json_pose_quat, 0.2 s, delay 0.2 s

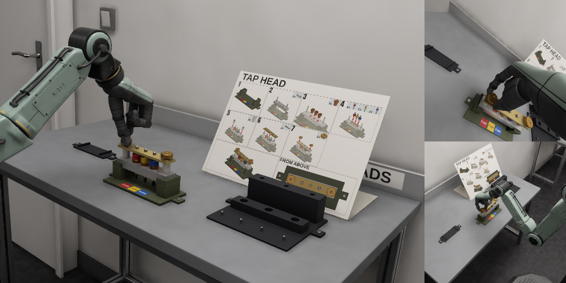R 580 59 115, 0 1 -100, 99 10 0, 0, tips 2 42 149, 36 67 150, 9 54 84, -14 50 74. Camera -70 -858 453, 69 66 -29, 71 -71 6
{"arm": {"position": [0.580, 0.059, 0.115], "rotation": [0.002, -0.669, -0.743, -0.003], "gripper": 0.000, "thumb": [0.002, 0.042, 0.149], "index": [0.036, 0.067, 0.150], "middle": [0.009, 0.054, 0.084], "ring": [-0.014, 0.050, 0.074]}}

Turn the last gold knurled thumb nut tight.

{"arm": {"position": [0.581, 0.059, 0.115], "thumb": [0.014, 0.044, 0.148], "index": [0.029, 0.063, 0.148], "middle": [0.009, 0.054, 0.083]}}
